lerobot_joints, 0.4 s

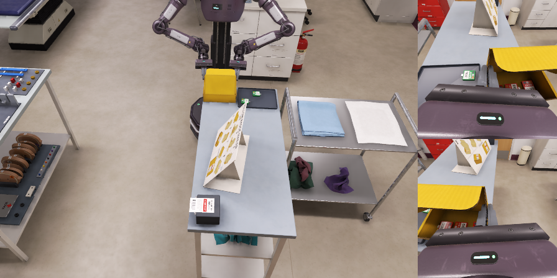R joints 19 43 -81 115 52 -47 28, 470 -97 965, 86 10 -51, 14 -99 5, 2. L joints 38 46 -102 116 57 -52 40, 469 109 966, 86 -9 -50, -13 -99 -4, 2. Torso joints 859. Base. Camera 2145 5 2181, -68 -3 -73, -5 100 1
{"right_j1.pos": 19.3, "right_j2.pos": 43.3, "right_j3.pos": -80.8, "right_j4.pos": 115.3, "right_j5.pos": 52.5, "right_j6.pos": -47.1, "right_j7.pos": 28.1, "right_grip.pos": 2, "left_j1.pos": 38.4, "left_j2.pos": 46.5, "left_j3.pos": -102.5, "left_j4.pos": 115.6, "left_j5.pos": 57.4, "left_j6.pos": -52.4, "left_j7.pos": 39.8, "left_grip.pos": 2, "t1.pos": 858.6, "forward.pos": 0.0, "left.pos": 0.0, "turn_left.pos": 0.0}

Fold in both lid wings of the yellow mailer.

{"right_j1.pos": 12.4, "right_j2.pos": 29.8, "right_j3.pos": -81.9, "right_j4.pos": 104.6, "right_j5.pos": 75.1, "right_j6.pos": -35.1, "right_j7.pos": 20.5, "right_grip.pos": 0, "left_j1.pos": 24.9, "left_j2.pos": 31.8, "left_j3.pos": -97.3, "left_j4.pos": 103.6, "left_j5.pos": 83.9, "left_j6.pos": -42.3, "left_j7.pos": 26.0, "left_grip.pos": 0, "t1.pos": 858.2, "forward.pos": 0.0, "left.pos": 0.0, "turn_left.pos": 0.0}
